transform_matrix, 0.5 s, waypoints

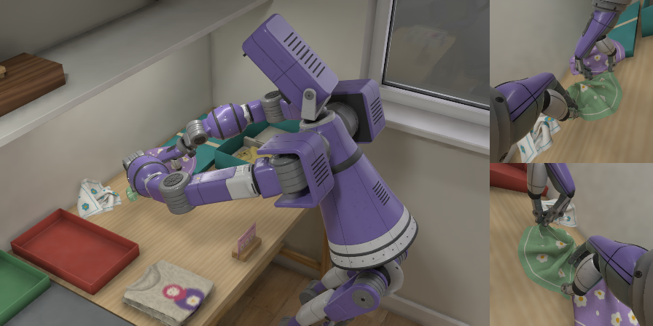R 669 -24 36, 5 2 -100, 90 43 5, 44, tips 14 17 124, 21 76 126, 4 76 125, -13 77 122. L 678 108 63, 7 -6 -100, -74 67 -9, 0, tips 16 -39 125, 21 -52 126, 6 -48 125, -13 -47 121. Base. Camera -515 1331 1281, 44 -70 -55, -85 -53 0
right matrix: -0.426 0.903 0.048 0.669 0.905 0.425 0.021 -0.024 -0.001 0.053 -0.999 0.036; gripper: 0.044; thumb: 0.014 0.017 0.124; index: 0.021 0.076 0.126; middle: 0.004 0.076 0.125; ring: -0.013 0.077 0.122
left matrix: -0.672 -0.737 0.069 0.678 -0.741 0.669 -0.061 0.108 -0.001 -0.092 -0.996 0.063; gripper: 0.000; thumb: 0.016 -0.039 0.125; index: 0.021 -0.052 0.126; middle: 0.006 -0.048 0.125; ring: -0.013 -0.047 0.121
base: 0.000 0.000 0.000

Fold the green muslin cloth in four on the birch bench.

right matrix: -0.426 0.903 0.049 0.670 0.905 0.425 0.021 -0.023 -0.002 0.053 -0.999 0.017; thumb: 0.014 0.018 0.124; ring: -0.013 0.076 0.123
left matrix: -0.672 -0.737 0.069 0.678 -0.741 0.669 -0.062 0.108 -0.001 -0.092 -0.996 0.063; thumb: 0.020 -0.075 0.107; index: 0.019 -0.030 0.117; middle: 0.005 -0.039 0.120
